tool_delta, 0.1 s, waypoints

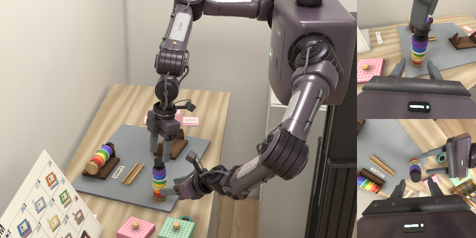R -50 991 1489, -11 98 -14, 56 -5 -83, 59. L -15 1089 1455, -68 51 53, 61 0 79, 58. Base. Camera 1171, 0 50 86, 100 -1 0

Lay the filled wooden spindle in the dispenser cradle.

R500500498498493479500 L505492483499501500500 B500500500
